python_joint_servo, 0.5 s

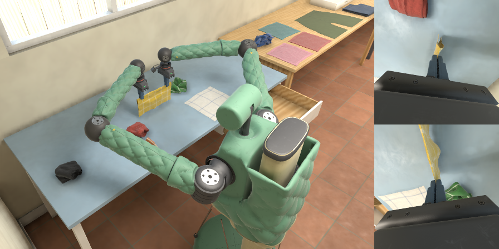R joints 118 50 -110 102 -73 87 -34, 779 -288 947, 0 0 -100, 99 -13 0, 2. L joints 104 18 -92 87 102 -92 -29, 806 -87 949, 0 -1 -100, 99 -13 0, 2. Torso joints 461. Base. Camera -353 895 2031, 48 -58 -66, -78 -63 -1
right.servo_j([2.052, 0.873, -1.926, 1.775, -1.275, 1.526, -0.597])
right.gripper.move(0.002)
left.servo_j([1.807, 0.306, -1.605, 1.510, 1.788, -1.610, -0.499])
left.gripper.move(0.002)
torso.move(0.461)
base.move(0.000, 0.000, 0.000)

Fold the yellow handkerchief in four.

right.servo_j([2.041, 0.918, -1.942, 1.886, -1.357, 1.464, -0.529])
right.gripper.move(0.000)
left.servo_j([1.788, 0.347, -1.620, 1.634, 1.722, -1.547, -0.421])
left.gripper.move(0.000)
